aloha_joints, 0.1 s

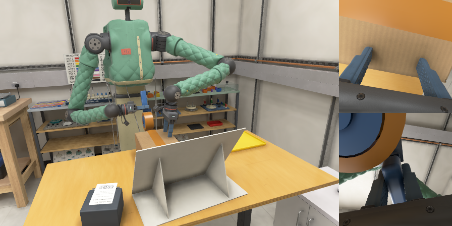R joints -6 25 -23 125 99 -58 88, 466 13 210, -1 100 -1, -93 -1 -37, 22. L joints 68 38 -90 104 72 -73 -22, 708 69 128, 0 -16 -99, -100 0 0, 70. Torso joints 829. Base. Camera 1733 -239 570, -91 29 -30, 31 95 -3
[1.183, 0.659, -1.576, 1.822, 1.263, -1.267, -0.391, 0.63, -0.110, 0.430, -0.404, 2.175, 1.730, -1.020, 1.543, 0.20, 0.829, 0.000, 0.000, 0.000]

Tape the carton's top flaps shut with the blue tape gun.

[1.178, 0.659, -1.579, 1.821, 1.256, -1.261, -0.388, 0.64, -0.041, 0.438, -0.423, 2.127, 1.761, -1.003, 1.877, 0.00, 0.829, 0.000, 0.000, 0.000]
